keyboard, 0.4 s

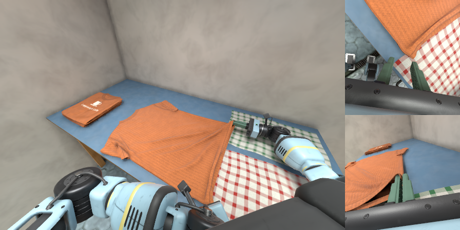R 366 475 495, -84 10 53, 54 3 84, 4. L 104 477 86, 24 90 36, 92 -33 21, 36. Base. Head -14 40. Camera 1342, 0 64 76, 100 0 0

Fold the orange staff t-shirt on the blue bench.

R> z3 L> a15 r36 w2 k1 e6 j3
